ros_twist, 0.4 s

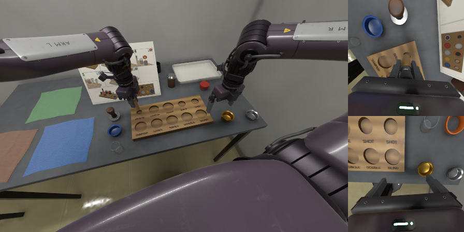R 373 -351 133, 0 0 -100, 0 -100 0, 110. L 557 17 114, 0 0 -100, 87 -50 0, 28. Base. Camera 124 -30 544, 54 -21 -81, -36 -93 0

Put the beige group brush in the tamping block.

right_twist: {linear: {x: 0.000, y: 0.001, z: 0.001}, angular: {x: 0.00, y: 0.00, z: 0.00}}
right_gripper: {position: 0.110}
left_twist: {linear: {x: 0.005, y: -0.013, z: -0.049}, angular: {x: 0.00, y: 0.00, z: 0.00}}
left_gripper: {position: 0.025}
cmd_vel: {linear: {x: 0.000, y: 0.000}, angular: {z: 0.000}}
